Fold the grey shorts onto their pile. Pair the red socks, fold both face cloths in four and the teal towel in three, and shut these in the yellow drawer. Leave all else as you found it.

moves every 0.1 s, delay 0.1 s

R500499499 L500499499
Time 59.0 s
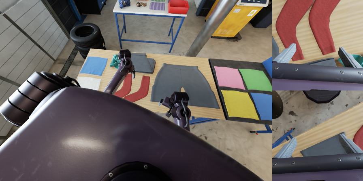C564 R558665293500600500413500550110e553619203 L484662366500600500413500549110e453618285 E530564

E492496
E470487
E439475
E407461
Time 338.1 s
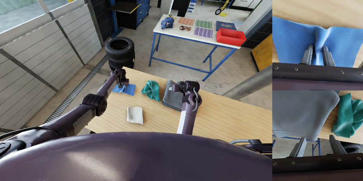C557 R577650349500586550400500500060e547621238 L472686375501600500402501517025e454597292 E500558

hold
L499503496499500500494
hold
hold
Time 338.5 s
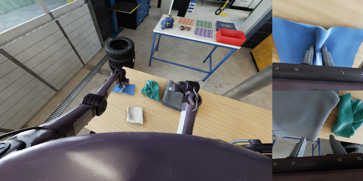C557 R577650349500586550400500500060e547621238 L472686375501600500402501518020e454596293 E500558

hold
L499503496500500500493
hold
hold
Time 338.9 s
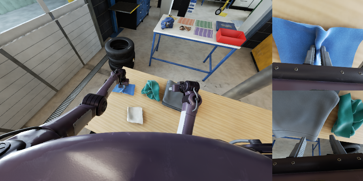C557 R577650349500586550400500500060e547621238 L472686375501600500402500518014e454597293 E500558

hold
L498503496500499500493
L498503496500499500493
L499503496499500500495
L499503496499500500495
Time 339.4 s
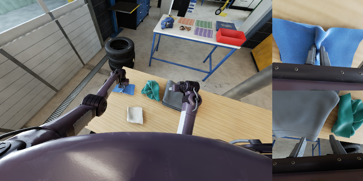C557 R577650349500586550400500500060e547621238 L472686375500600500401500517010e454597293 E500558

L499503496500500500495
hold
hold
hold
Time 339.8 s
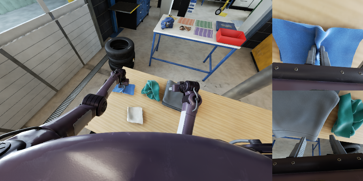C557 R577650349500586550400500500060e547621238 L472686375500600500402500517009e454597292 E500558

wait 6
L499494497501500500500
L499489496504500500500
L499481496507499500500
L499473496508499500500
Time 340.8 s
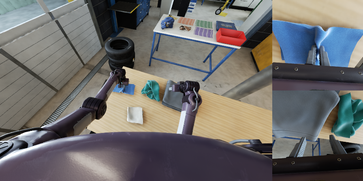C558 R577650349500587550400500500060e547621237 L472683374500600504401500517008e452604284 E500558

L498468496509501501500
L498467497510502501500
L497465498511503501500
L497464498512504501500
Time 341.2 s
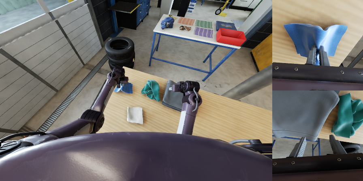C557 R577650349500586550400500500060e547621238 L471669373500598519402496518008e448612274 E500558

L497468497513505501500
L497475497512506502500
L496486496507509504500
L496496496503513505500
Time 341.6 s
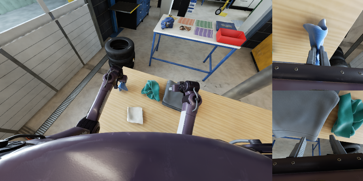C557 R577650349500586550400500500060e547621238 L470656372500593536404490526008e442616267 E500558

L496499496501515506500
L496499495500515506500
L496499495500515506500
L495499495501515506500
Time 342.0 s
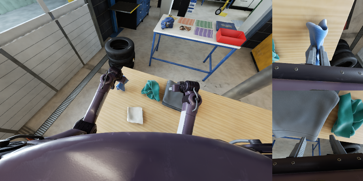C557 R577650349500586550400500500060e547621238 L468656370500593537415480548008e440616265 E500558

L495499495501515507500
L495499495500515507500
L494499496500515506500
L494499496500516506500
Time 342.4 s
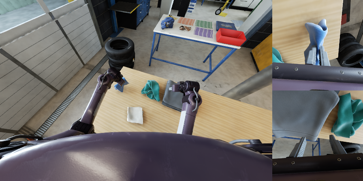C557 R577650349500586550400500500060e547621238 L466656369499592538428473564008e437616265 E500558

L495499496501516506500
L494499496501515506500
L493499496500515507500
L493499496500515507500
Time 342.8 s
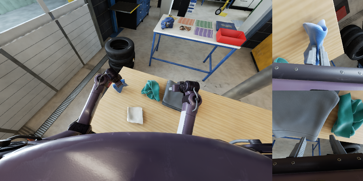C557 R577650349500586550400500500060e547621238 L464656368499592539448466578008e434616264 E500558

L493499496501515506500
L493499496500515506500
L493499496500515506500
L493499496501515506500
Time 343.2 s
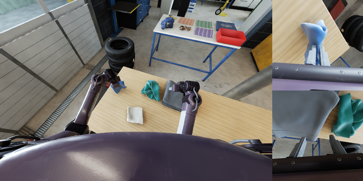C557 R577650349500586550400500500060e547621238 L460656366499592540473462588008e431615264 E500558

L492499496501515507500
L493499496500515506500
L494499497500512505500
L496500498500509504500
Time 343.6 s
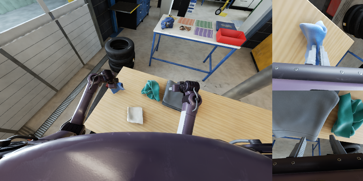C557 R577650349500586550400500500060e547621238 L457655365500591540494460591008e427614264 E500558

hold
L499499499
hold
hold
